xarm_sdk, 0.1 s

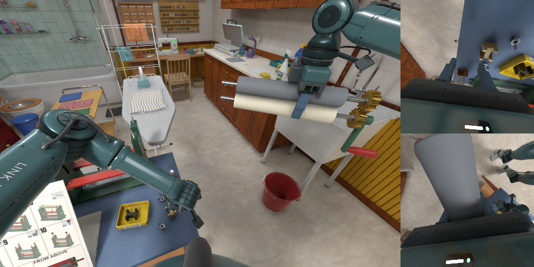R 501 -272 406, 0 0 -100, -94 34 0, 48. L 435 70 52, 44 18 -88, -36 93 1, 50. Base. Camera 117 -2 625, 78 -1 -62, -1 -100 0
right.set_servo_cartesian([501.2, -272.1, 406.3, 179.9, -0.1, -109.9])
right.set_gripper_position(368)
left.set_servo_cartesian([435.4, 70.4, 52.5, 179.1, 28.4, -159.2])
left.set_gripper_position(390)
base.move(0.0, 0.0, 0.0)

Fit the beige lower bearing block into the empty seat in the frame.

right.set_servo_cartesian([499.5, -270.9, 413.6, 180.0, -0.3, -109.9])
right.set_gripper_position(291)
left.set_servo_cartesian([434.3, 71.4, 53.2, 179.3, 28.5, -159.1])
base.move(-2.9, 7.9, -1.2)
